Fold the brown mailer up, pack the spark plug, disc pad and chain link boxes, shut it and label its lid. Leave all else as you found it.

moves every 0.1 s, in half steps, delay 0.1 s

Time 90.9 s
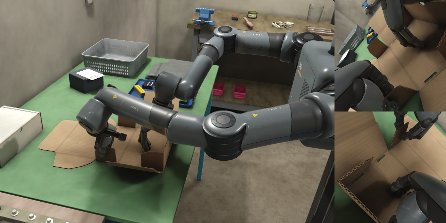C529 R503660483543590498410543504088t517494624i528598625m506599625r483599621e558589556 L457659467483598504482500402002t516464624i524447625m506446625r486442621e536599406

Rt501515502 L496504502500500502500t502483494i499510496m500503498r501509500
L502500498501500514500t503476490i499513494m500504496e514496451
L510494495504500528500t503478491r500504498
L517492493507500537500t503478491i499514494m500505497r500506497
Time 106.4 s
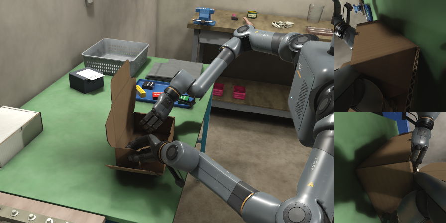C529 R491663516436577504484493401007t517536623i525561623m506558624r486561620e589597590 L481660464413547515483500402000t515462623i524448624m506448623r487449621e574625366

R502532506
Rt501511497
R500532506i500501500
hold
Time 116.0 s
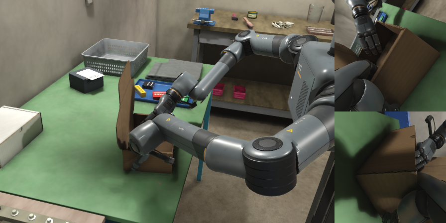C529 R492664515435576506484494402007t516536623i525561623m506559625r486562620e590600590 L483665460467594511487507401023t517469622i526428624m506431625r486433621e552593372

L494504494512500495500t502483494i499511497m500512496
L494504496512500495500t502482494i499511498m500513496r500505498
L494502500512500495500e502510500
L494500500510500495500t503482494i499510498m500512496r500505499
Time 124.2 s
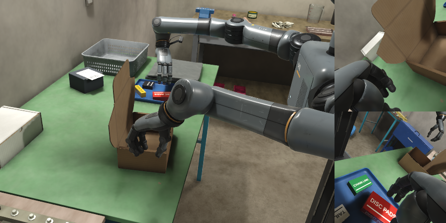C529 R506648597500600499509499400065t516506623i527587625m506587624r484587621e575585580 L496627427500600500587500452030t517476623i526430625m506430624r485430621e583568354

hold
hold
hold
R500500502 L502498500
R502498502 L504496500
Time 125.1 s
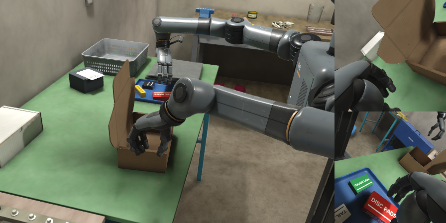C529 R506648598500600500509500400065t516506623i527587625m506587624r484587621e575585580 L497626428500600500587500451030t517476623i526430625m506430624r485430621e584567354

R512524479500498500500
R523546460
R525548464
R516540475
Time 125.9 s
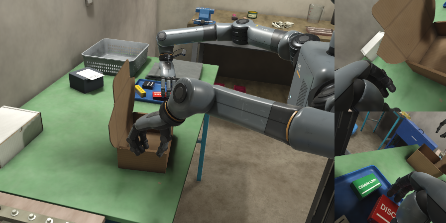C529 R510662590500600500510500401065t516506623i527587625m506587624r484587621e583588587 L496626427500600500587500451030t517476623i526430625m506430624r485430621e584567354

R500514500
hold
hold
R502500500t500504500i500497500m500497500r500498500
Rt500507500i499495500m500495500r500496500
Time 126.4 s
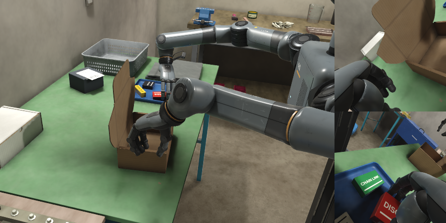C529 R511664590500600500510500401064t517506623i527587625m506587624r484587621e583589587 L496626427500600500587500451030t517476623i526430625m506430624r485430621e584567354

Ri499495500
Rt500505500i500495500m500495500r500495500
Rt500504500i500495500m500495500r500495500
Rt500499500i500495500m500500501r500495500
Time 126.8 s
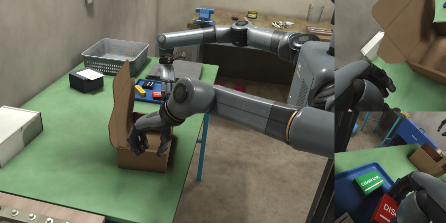C529 R511664590500600500510500401053t517512623i527581625m506582624r484583621e583589587 L496626427500600500587500451030t517476623i526430625m506430624r485430621e584567354

Rt500502500i500499500m500501500r500500499
Rt501507500i500498500m500499500r500499499
Rt501513499i500496500m500497499
Rt501513499i500495499
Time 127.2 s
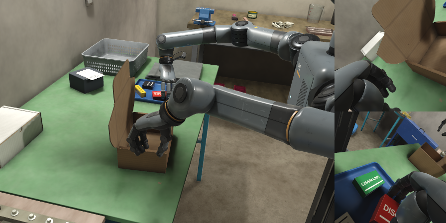C529 R511664590500600500510500401052t517512623i527580625m506582625r484581621e583589587 L496626427500600500587500451030t517476623i526430625m506430624r485430621e584567354

Rt501513499i499493499m500496499
hold
hold
R500490500t500512499m500496500e498492500
R500478500e502482502
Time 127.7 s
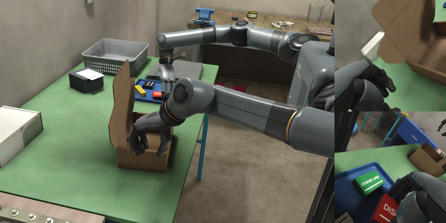C529 R511664590500600500510500401050t517514624i527580624m506581624r484582621e583589587 L496626427500600500587500451030t517476623i526430625m506430624r485430621e584567354

R498450496e510474507
R497428486500502500500e517464511
R495432454500504500500e523460514
R492452421500506500500e521466512
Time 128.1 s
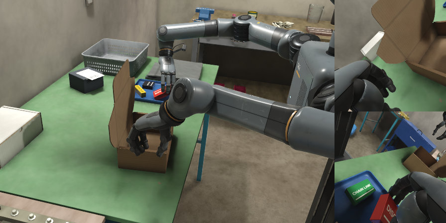C529 R510653588500600500509500400050t516514624i527580624m506581625r484580621e585584588 L496626428500600500587500451030t517476623i526430625m506430624r485430621e584568354

R489468405500506500500e512474507
R485472401498506500500e506478500
R485474399498506500500e502484498
R487474399498506500500e494482494
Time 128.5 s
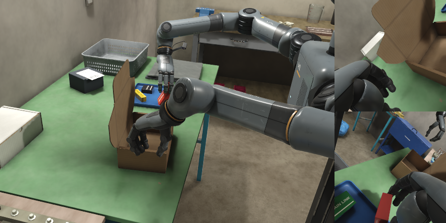C529 R508646567500600501504501400048t516515624i527581625m506577624r484580621e588577590 L496626428500600500587500451030t517476623i526430625m506430624r485430621e584567354

R487474401498506500500
R487474401498506500500
R487476399498506502500t502512498i499489499m500498499r500499500
R487480399500506502500e479486482
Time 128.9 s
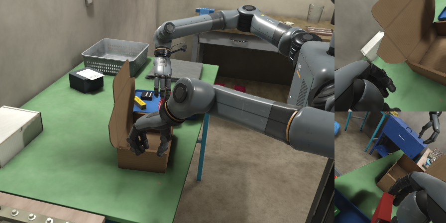C529 R505640542500600500499500400047t515516624i527581625m506577624r484580621e585574587 L496626427500600500587500451030t517476623i526430625m506430624r485430621e584568354

R487484399500508500500e472484476
R487492399500508500500e470490474
R487498399498506502500e466496472
R487502399498506502500e464496467
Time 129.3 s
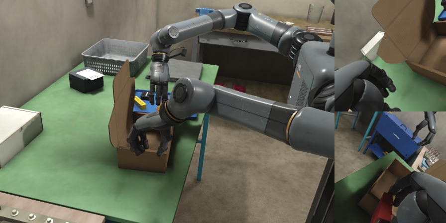C529 R502638522500600500494500400046t516516623i527581625m506575623r484579621e580571583 L496626427500600500587500451030t517476623i526430625m506430624r485430621e584568354

R487514405500508500500e463500463
R490532417500508500500e463508463
R494558445t503511499r500499500e474520474
R498578474e479532482
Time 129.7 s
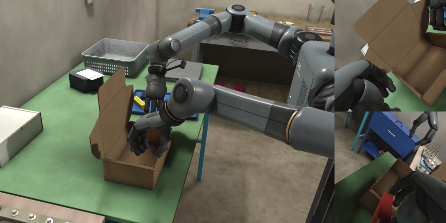C529 R500646501501600500489500401046t516516623i527581625m506575623r485579621e570573573 L496626427500600500587500451030t517476623i526430625m506430624r485430621e584568354

R498586494e485540489
R504610506t501514498i499492500r500499500e487550491
R490506501500500498500 L488506501
L486508499
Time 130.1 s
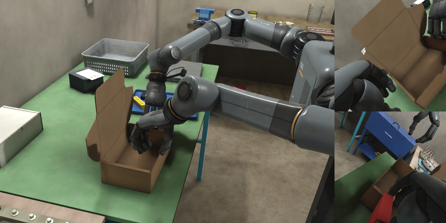C529 R499647500500600494488494401047t516514623i527579624m506575623r485578621e569576573 L497625428499600500587500451030t517476623i526430625m506430624r485430621e584567354

hold
hold
hold
R502506502
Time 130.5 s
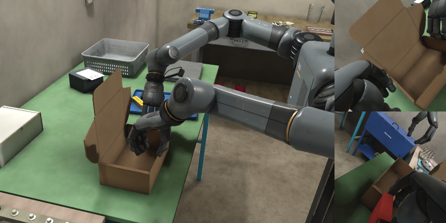C529 R498647499499600495488495401046t516515623i527581624m506575623r485578621e569576573 L497626427500600500587500451030t517476623i526430625m506430624r485430621e584567354

R500506502
R502504506
R503500512t503512499r500499500
R504496522
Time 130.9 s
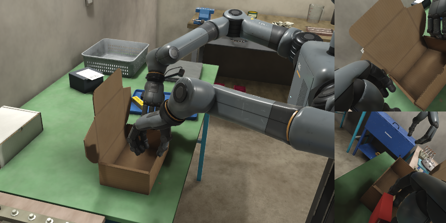C529 R498647499499600495488495401046t516515623i527581624m506575623r485578621e569576573 L497626427500600500587500451030t517476623i526430625m506430624r485430621e584567354

R507496539e517488517 L500500502
R509496549t502510499i499488499r500499500
R513500547
R519506537
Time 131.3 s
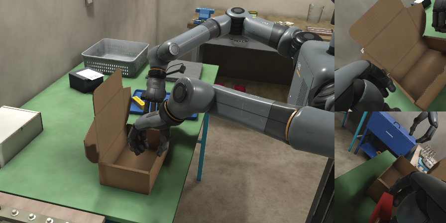C529 R499647508499600496488496401046t517515623i527581625m506575623r485577621e572575577 L496626428500600500587500451030t517476623i526430625m506430624r485430621e584567354

R530508528
R541512519
R545518509
R546524505
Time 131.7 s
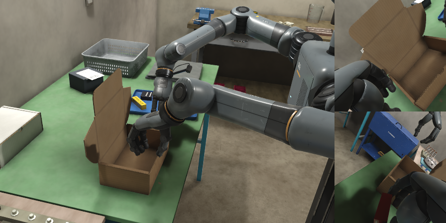C529 R507649513499600496488496401046t517515623i527581625m506575623r485577621e578575583 L496626428500600500587500451030t517476623i526430625m506430624r485430621e584567354

R542530503e517498513
R536534501e511500509 L500500498
R530538500e511504509
R526540500e508508507
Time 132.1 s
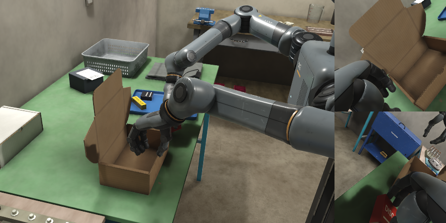C529 R516655514499600496488496401046t517515623i527580625m506575623r485577621e583574586 L497626427500600500587500451030t517476623i526430625m506430624r485430621e584567354

R520538501t501512499r500499500
R514534501t500508499i500496500m500496501
R508526501t499507499i500497500m500496500r500499500
R500500500t499500501i500498501m500497501r500496500
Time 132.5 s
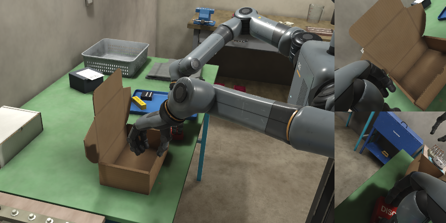C529 R519662514498600496488496401029t518525622i526569624m506573624r485576621e584577587 L497625427500600500587500451030t517476623i526430625m506430624r485430621e584567354

Rt499495501m500496501r500496500
Ri500497501m500496501r500495500
Ri500497500m500495500r500496500
Ri500496500m500495500r500496500
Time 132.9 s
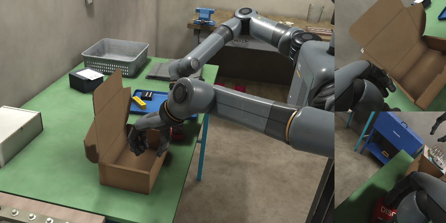C529 R519661513499600496488496401029t517522623i525567625m506568625r485571621e584577587 L496626427500600500587500451030t517476623i526430625m506430624r485430621e584567354

R500506502i500495500m500495500r500496500
R504518502m500495500r500496500
R508530505i500495500m500495500r500496500
R508532507i500495500m500495500r500496500
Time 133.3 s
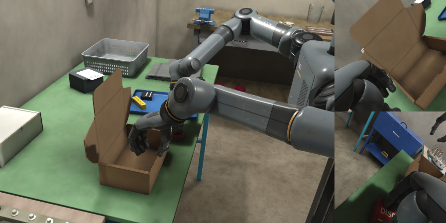C529 R519661513498600495488495401026t516520623i525563625m506563625r486566621e584577587 L497626427500600500587500451030t517476623i526430625m506430624r485430621e584567354

R507532509m500495500r500496500
Ri500495500m500495500r500496500
Ri500495500m500495500r500496500
R507528511t501506500i501509500m500513500r499507500
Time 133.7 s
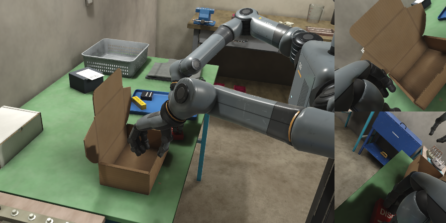C529 R519661512498600494488494401023t516519624i525561625m506556625r486561621e584577588 L497626427500600500587500451030t517476623i526430625m506430624r485430621e584567354

R507512511t501501500i502517499r499510500
R505496508t501494500i502524498m500519500r499515500
R500492502504496500500t501483500i502525499m500520500r498517500
R492492499502494500500t501478500i502521499m500525499r498521500e489492491
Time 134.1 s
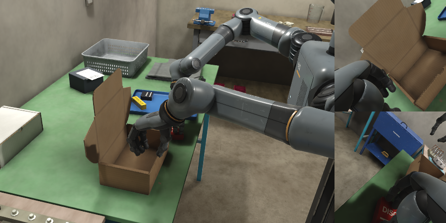C529 R520661514499600496488496401041t517519624i527580624m506573625r485573621e585577588 L496626428500600500587500451030t517476623i526430625m506430624r485430621e584567354

R490494497502494500500t500486500i501509501m500517500r499514500
R488496499502494500500i500502501m500508500r499509500
R488498501502492500500
R490498501502494500500m500499500
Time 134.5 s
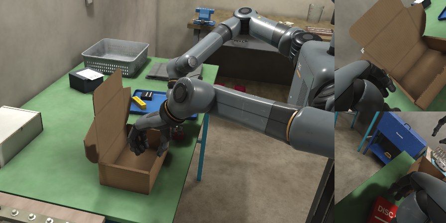C529 R518660514499600497493497400074t517501624i528593624m506592625r483591621e583576586 L496626427500600500587500451030t517476623i526430625m506430624r485430621e584567354

R490498501502494500500i500499500
R490498499502494500500
R492498499500494500500
R490498501500494498500
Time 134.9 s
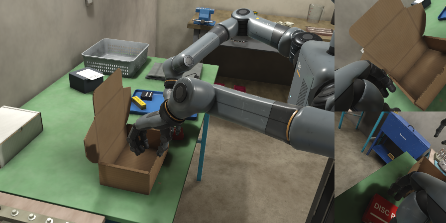C529 R515659514499600498499498400074t517501624i528592624m506592625r483592621e580577585 L496626427500600500587500451030t517476623i526430625m506430624r485430621e584567354

R490500501502494498500
R490498499502494500500
R490498499502494500500
R492500499502494500500
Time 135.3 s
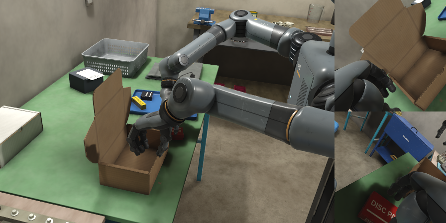C529 R513659514500600500503500400074t517501624i528591624m506592625r483592621e578579583 L496626427500600500587500451030t517476623i526430625m506430624r485430621e584567354

R496502500
R498506502
R500516500
R500524500
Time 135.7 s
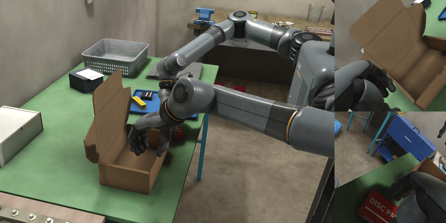C529 R512661514500600500505500400074t517501624i528591624m506592625r483592621e577580582 L496626427500600500587500451030t517476623i526430625m506430624r485430621e584567354

R500528500
R500526500
R500514500
hold
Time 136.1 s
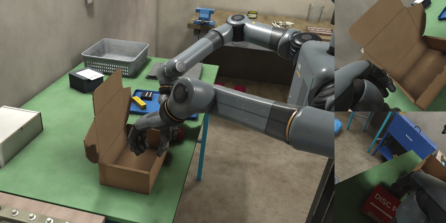C529 R512666514500600500505500400074t517501624i528591624m506592625r483592621e576582581 L496626427500600500587500451030t517476623i526430625m506430624r485430621e584567354

R502500500
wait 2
Rt500501500i500498500r500499500
Rt500505500i499494500m500495500r500495500
hold
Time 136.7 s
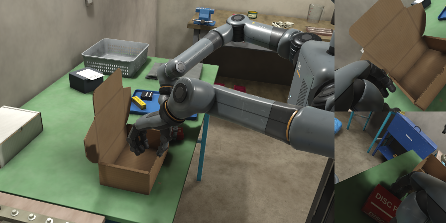C529 R512666514500600500505500400073t517501624i528591624m506592625r483592621e576582581 L496626427500600500587500451030t517476623i526430625m506430624r485430621e584567354

Rt500505500i499494500m500495500r500495500
Rt500505500i500500501m500495500r500495500
Rt500505500i500502500m500495500r500495500
Rt500504500i500502500m500495500r500495500
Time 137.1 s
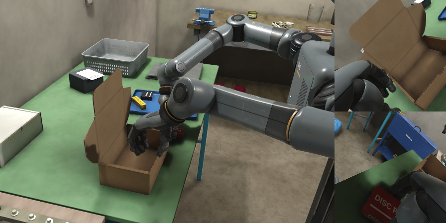C529 R512666514500600500505500400062t517507624i527585625m506586625r484586621e576582581 L496626427500600500587500451030t517476623i526430625m506430624r485430621e584567354

Rt500504500m500495500r500495500
Rt500504500m500495500r500495500
Rt499504500m500495500r500495500
Rt500503500i500498500m500499500r500499500
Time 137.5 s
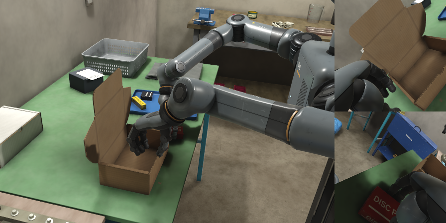C529 R512666514500600500505500400056t517511624i527587625m506581625r484580621e576582581 L496626427500600500587500451030t517476623i526430625m506430624r485430621e584567354

Rt500509499i500494500m500498499r500499500
Rt500515498i499491500m500497499r500498500
Rt500516498m500496499
Rt500516498i499493500m500492499
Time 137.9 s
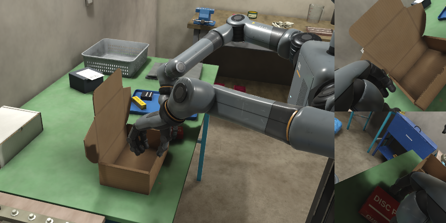C529 R512666514500600500505500400050t518514623i527582625m506581625r484580621e576582581 L496626427500600500587500451030t517476623i526430625m506430624r485430621e584567354

Rt500516498m500491498
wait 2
R500494500m500492499r500497499
R500486500
R500472500e500482500
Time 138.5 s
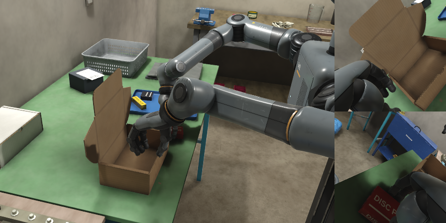C529 R512665514500600500505500400050t517514623i527581625m506580625r485579621e576582582 L496626427500600500587500451030t517476623i526430625m506430624r485430621e584567354

R500458500e504476502
R500444498e508474505
R500436498e510472505
R500450500e506480502
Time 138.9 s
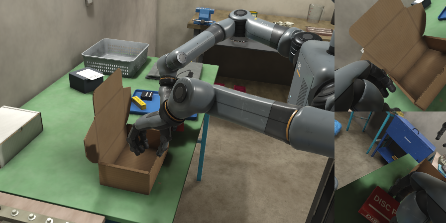C529 R512655514500600500505500400050t517514623i527581625m506580625r485579621e577578582 L496626427500600500587500451030t517476623i526430625m506430624r485430621e584567354

R500476500e502490500
hold
hold
R500494498
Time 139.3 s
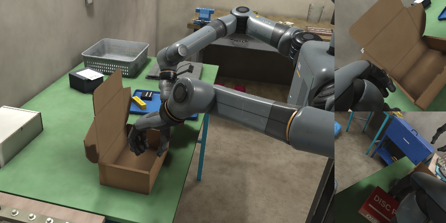C529 R512651514500600500505500400050t517514623i527581625m506580625r485579621e579575583 L496626427500600500587500451030t517476623i526430625m506430624r485430621e584567354

R491462483500510500500
R478432466500520500500
R466436445500522500500e480470474
R457460431500518500500e465478459
